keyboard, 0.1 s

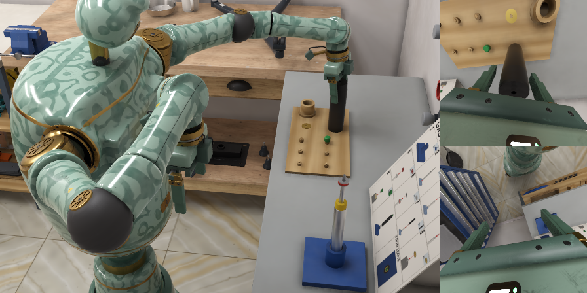R -87 739 867, 0 100 0, 28 0 96, 110. L 335 956 1550, 12 99 -6, 50 -1 86, 70. Base. Camera 1099, -2 60 80, 100 4 0

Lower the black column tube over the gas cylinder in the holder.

-
